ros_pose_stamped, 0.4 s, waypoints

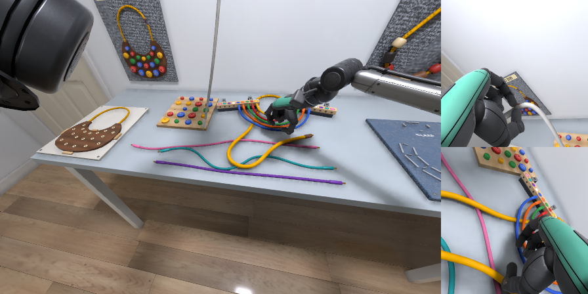R 655 -82 54, 0 0 -100, 72 69 0, 16, tips 17 26 106, 17 69 108, 6 43 75, -10 40 66, -21 39 59. L 690 120 487, 47 27 -84, -72 -43 -54, 0, tips 18 -36 109, 19 -55 108, 7 -45 63, -10 -43 56, -22 -42 51. Base. Head 10 27. Camera 217 16 380, 71 16 -69, 17 -98 -5
right_pose: {position: {x: 0.6554, y: -0.0825, z: 0.0540}, orientation: {x: 0.394, y: 0.919, z: -0.002, w: 0.002}}
right_gripper: {position: 0.0156}
right_thumb: {thumb_x: 0.0170, thumb_y: 0.0255, thumb_z: 0.1063}
right_index: {index_x: 0.0170, index_y: 0.0687, index_z: 0.1079}
right_middle: {middle_x: 0.0065, middle_y: 0.0435, middle_z: 0.0746}
right_ring: {ring_x: -0.0096, ring_y: 0.0403, ring_z: 0.0661}
right_little: {little_x: -0.0211, little_y: 0.0393, little_z: 0.0594}
left_pose: {position: {x: 0.6896, y: 0.1203, z: 0.4868}, orientation: {x: -0.833, y: 0.476, z: -0.140, w: 0.245}}
left_gripper: {position: 0.0000}
left_thumb: {thumb_x: 0.0184, thumb_y: -0.0363, thumb_z: 0.1086}
left_index: {index_x: 0.0190, index_y: -0.0553, index_z: 0.1080}
left_middle: {middle_x: 0.0068, middle_y: -0.0450, middle_z: 0.0630}
left_ring: {ring_x: -0.0103, ring_y: -0.0431, ring_z: 0.0562}
left_little: {little_x: -0.0221, little_y: -0.0420, little_z: 0.0512}
base: {forward: 0.0000, left: 0.0000, turn_left: 0.000}
head: {pan: 0.178, tilt: 0.474}

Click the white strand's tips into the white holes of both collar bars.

right_pose: {position: {x: 0.6553, y: -0.0817, z: 0.0547}, orientation: {x: 0.394, y: 0.919, z: -0.002, w: 0.002}}
right_thumb: {thumb_x: 0.0171, thumb_y: 0.0253, thumb_z: 0.1065}
right_index: {index_x: 0.0167, index_y: 0.0687, index_z: 0.1078}
right_middle: {middle_x: 0.0065, middle_y: 0.0435, middle_z: 0.0747}
right_ring: {ring_x: -0.0096, ring_y: 0.0404, ring_z: 0.0659}
right_little: {little_x: -0.0210, little_y: 0.0393, little_z: 0.0594}
left_pose: {position: {x: 0.6939, y: 0.1068, z: 0.4868}, orientation: {x: -0.832, y: 0.477, z: -0.143, w: 0.246}}
left_thumb: {thumb_x: 0.0214, thumb_y: -0.0637, thumb_z: 0.0860}
left_index: {index_x: 0.0236, index_y: -0.0326, index_z: 0.0902}
left_middle: {middle_x: 0.0068, middle_y: -0.0450, middle_z: 0.0629}
left_ring: {ring_x: -0.0106, ring_y: -0.0424, ring_z: 0.0567}
left_little: {little_x: -0.0218, little_y: -0.0421, little_z: 0.0513}
base: {forward: 0.0006, left: 0.0000, turn_left: 0.000}
head: {pan: 0.179, tilt: 0.475}
